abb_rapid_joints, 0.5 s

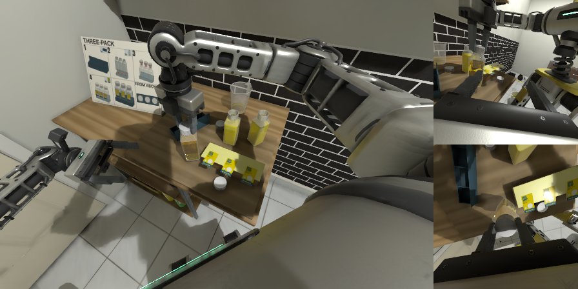R joints 81 27 -76 100 -97 101 127, 428 -75 188, 0 0 -100, -82 -57 0, 42. L joints 44 40 -58 72 -32 90 -101, 397 107 157, -43 -90 0, -90 43 0, 95. Torso joints 412. Base. Head -24 52. Camera 109 -31 498, 56 -25 -79, -41 -91 0
T_ROB_R: MoveAbsJ [80.8,26.6,-76.5,100.4,-96.6,100.7,127.3], vmax, fine, tool0;
T_ROB_R: g_MoveTo 41.6;
T_ROB_L: MoveAbsJ [44.3,39.6,-57.7,71.6,-31.7,90.4,-100.6], vmax, fine, tool0;
T_ROB_L: g_MoveTo 95.0;
Set_torso [411.7];
Set_base [0.0,0.0,0.0];
Set_head [-24.0,52.1];

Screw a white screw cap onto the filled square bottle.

T_ROB_R: MoveAbsJ [83.4,22.1,-77.7,100.8,-94.4,100.8,67.6], vmax, fine, tool0;
T_ROB_R: g_MoveTo 31.7;
T_ROB_L: MoveAbsJ [44.3,39.6,-57.8,71.6,-31.8,90.5,-100.7], vmax, fine, tool0;
Set_head [-23.9,52.1];
